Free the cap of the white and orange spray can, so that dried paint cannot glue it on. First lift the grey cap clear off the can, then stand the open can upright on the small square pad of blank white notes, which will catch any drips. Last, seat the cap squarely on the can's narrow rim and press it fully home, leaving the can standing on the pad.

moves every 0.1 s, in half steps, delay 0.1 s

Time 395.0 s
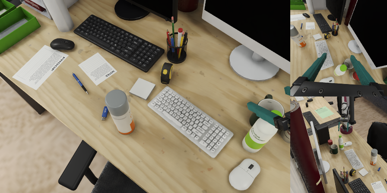C558 R560617320481567572593490534080

hold
R487502502500496500500
R465506506502490501500
R438514512502480504500
R416518517502472504500
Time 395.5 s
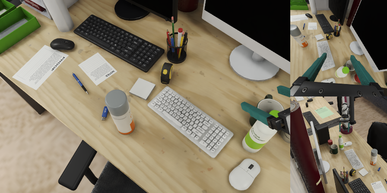C558 R552619322475566571591491541080

R419516516502474504500
R437514511502480504500
R451510507502484504500
R457510507502486504500
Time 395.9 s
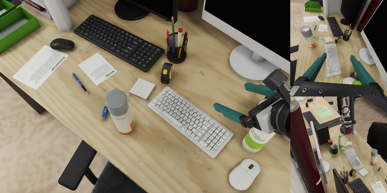C558 R537622325462565566583492555080

R458510506502486504500
R442512508500480503500
R419516514500472506500
R402520518499466507500
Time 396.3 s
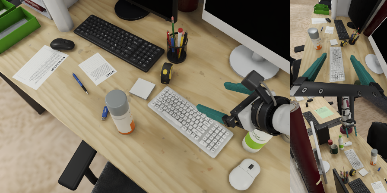C558 R526624327452563561575493565080

R398522516499466507500
R398520516500466506500
R400518516500466506500
R400518516499466507500
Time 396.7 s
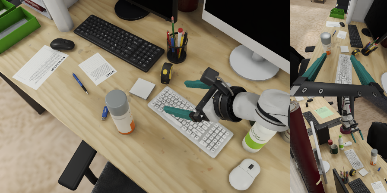C558 R501630331435561545555496584080

R400518516501466508500
R400518516501466508500
R403518516499466507500
R419514514498472506500
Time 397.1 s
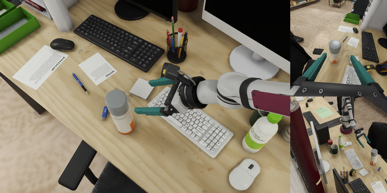C558 R482634334425559529535499594080

R443510511499480504500
R468504506500488506500
hold
R497498503
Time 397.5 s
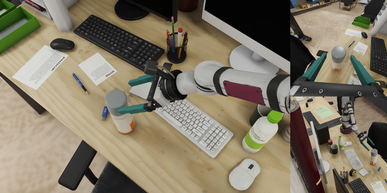C558 R474635335421557521525500597080

hold
R500500500
hold
R496504502
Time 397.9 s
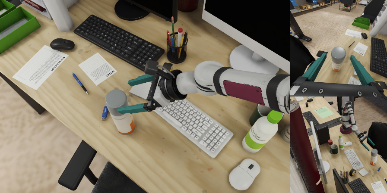C558 R474635335421557521526500597080

R482518505
R465534509
R453546512
R448552513
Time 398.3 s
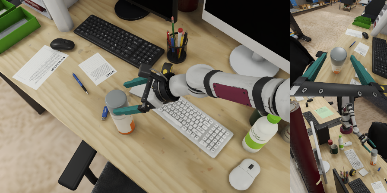C558 R467642337421557521525500597080

R457544513
R468532509
R483516504
hold
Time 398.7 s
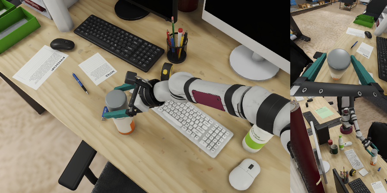C558 R461649339421557521526500597080

hold
R500500500500500500494
hold
hold
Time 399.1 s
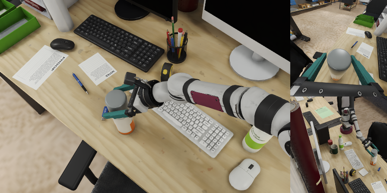C558 R461649339421557521526500597074

R499500502500500500494
hold
R500500500500500500494
hold
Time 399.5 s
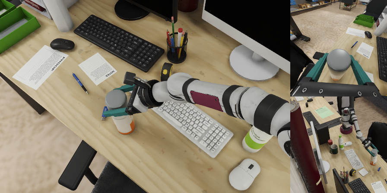C558 R460649339421557521526500597066

R500500500500500500494
hold
hold
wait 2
R497388513
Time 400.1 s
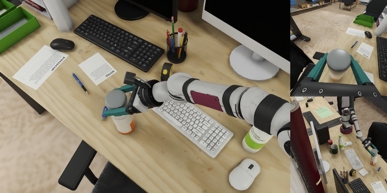C558 R460649339421557521526500597065

R494294524
R501344520
R502442510500502500500
hold
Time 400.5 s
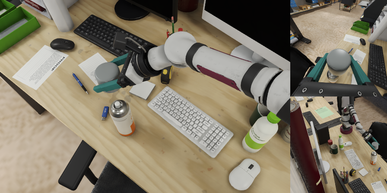C558 R460620343421558521526500597065

hold
hold
hold
hold
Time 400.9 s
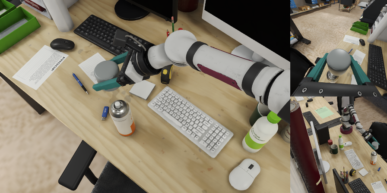C558 R460620343421557521526500597065

hold
hold
R515514489
R534532477
R553550464500502500500
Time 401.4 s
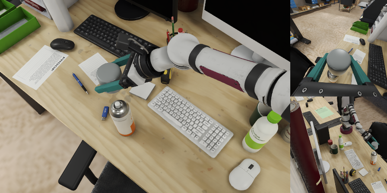C558 R465625340421557522527500596065

R562566456
R567578455
R564586458498500499500
R556592461498502499500
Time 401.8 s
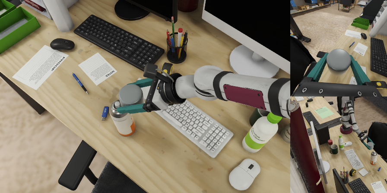C558 R478641330421556523528500596065

R549598466
R541604472500502497500
R533608478
R527608481498502499500
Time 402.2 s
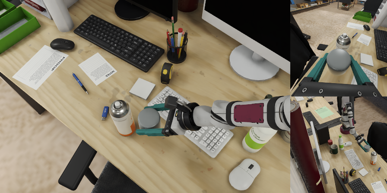C558 R486661325421557524529500596065

R523602483
R516590490
R510578495
R504558498
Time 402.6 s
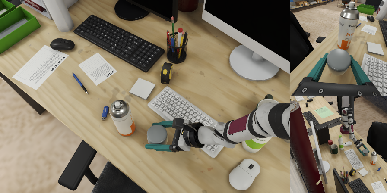C558 R489681323421557524529501596065

R500538500
R500518500
hold
hold
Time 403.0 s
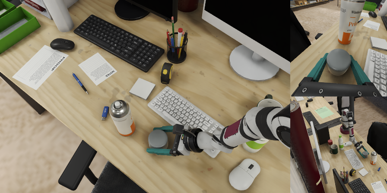C558 R489686323422557524530500595065

R500500500500500500515
hold
hold
hold
hold
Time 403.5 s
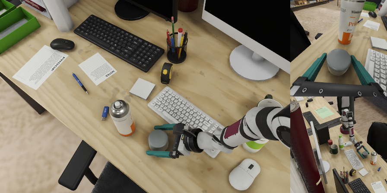C558 R489686323422557524530500595080

hold
R505478497
R511452496
R517426496
R515406498
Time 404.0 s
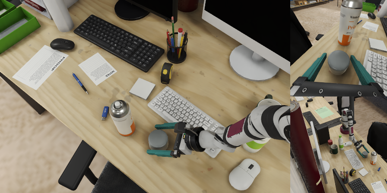C558 R491679322422557524530500595080

R504398501
R489398509500498503500
R465404522502496504500
R445416532502496504500
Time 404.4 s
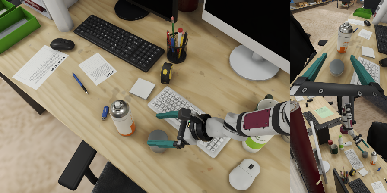C558 R491658324421556524529500596080

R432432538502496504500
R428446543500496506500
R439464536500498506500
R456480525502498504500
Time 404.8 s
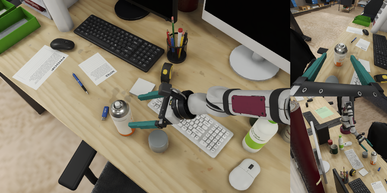C558 R475644333419554522526500596080

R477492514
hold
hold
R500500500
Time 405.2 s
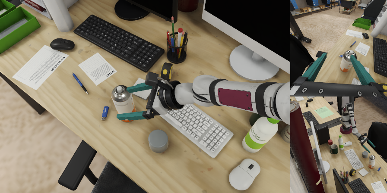C558 R472643334418553522526500597080

hold
R499500504
R500502521
R500504545
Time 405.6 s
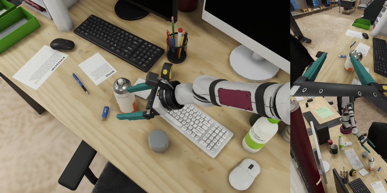C558 R472643335418553522526500597080

R499504571
R495512584
R482540569
R466568542
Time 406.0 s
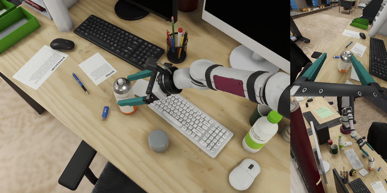C558 R471645350418554521525500597080

R460572521
R465562512
R472574499
R499500502500500500500
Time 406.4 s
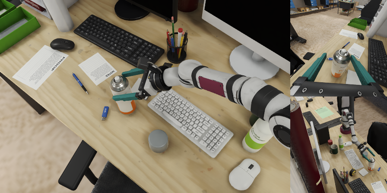C558 R466652356418551525526496596080

hold
hold
hold
hold
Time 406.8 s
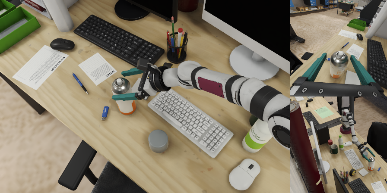C558 R465652356418551525526495596080

R501500498497500500500
hold
hold
hold
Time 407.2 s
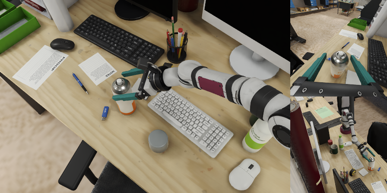C558 R465652356418551524526497596080

hold
R496514505496504499500
R489528509489506498500
R486536509
R485538508
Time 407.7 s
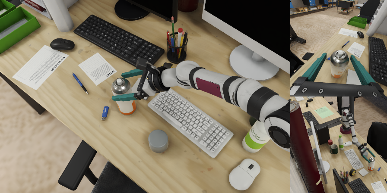C558 R464656357419553524529501596080

R485534505
R488528505
R492518503
hold
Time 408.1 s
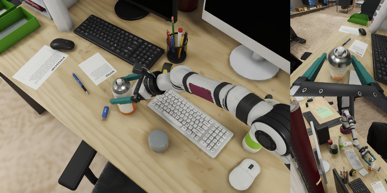C558 R461663358419553524529501596080

R500500500
R500498500500500500475
R500500500
hold
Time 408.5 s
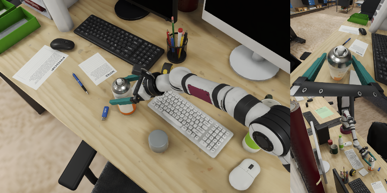C558 R461663358419553524529501596076

hold
hold
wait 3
R500482500500504500500
R503462505500506500500
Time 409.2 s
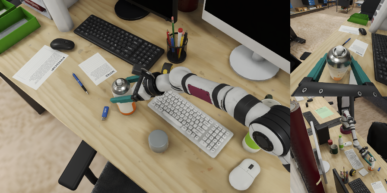C558 R461662358419553524530502595066

R513442519501508498500
R525436535501512498500
R537450554502514501500
R547472571502514501500
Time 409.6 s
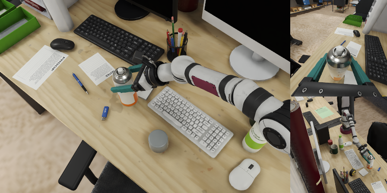C558 R466651366422554531537501593066

R549496575502512501500
R545512567503512500500
R530522545503512500500
R516524522500508500500
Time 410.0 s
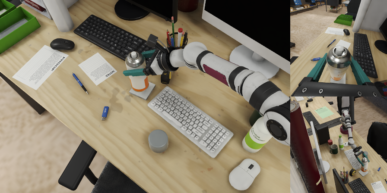C558 R475653379424553538545500589066

R505518507
hold
hold
hold
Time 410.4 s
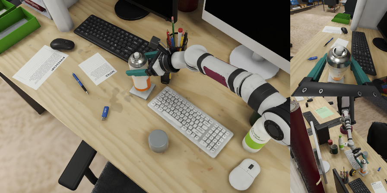C558 R475655380425553539546500589066

R500510500
R497522500
R497526500
R500522500
R500512500
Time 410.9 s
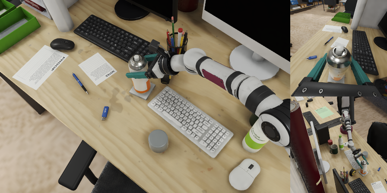C558 R475660380425553539546500589066

hold
hold
R500502500500500500514
hold
hold
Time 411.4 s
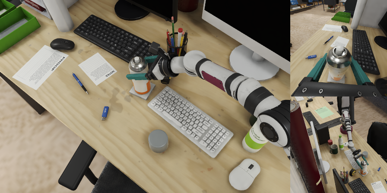C558 R475661380425553539546500589076

hold
hold
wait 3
R516484490
R536466481
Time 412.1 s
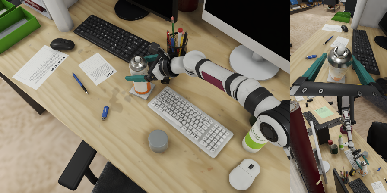C558 R475661379425553539546500589080

R553450470
R564444458
R555462431
R535490408
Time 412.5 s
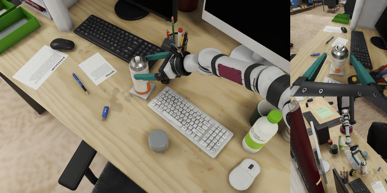C558 R487650372425552540547500588080

R519516397
R509530393
R509538393
R512544393
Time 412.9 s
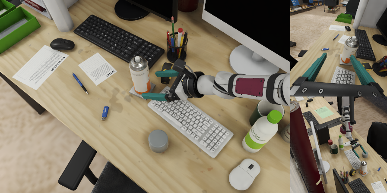C558 R491653350425553540547500588080

R518550398
R525554405
R534558410
R537560418
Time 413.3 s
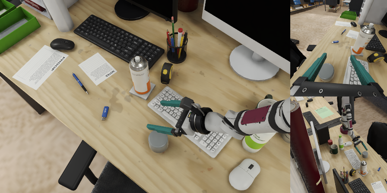C558 R496664329425553540547500588080

R533550438
R524536460
R513520479
R505508491
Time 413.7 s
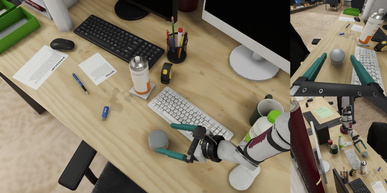C558 R502673318425553539547500589080

R501502498
hold
R497502500
R485516505
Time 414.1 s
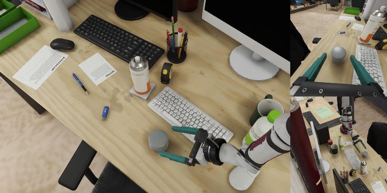C558 R502674317425553539546500589080

R471530512
R459540520
R453544523
R460538521
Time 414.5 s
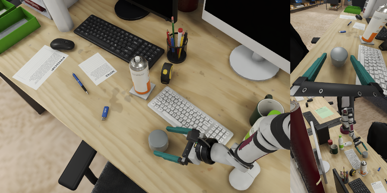C558 R495681321425553539546500589080

R471528515
R485516508
hold
hold
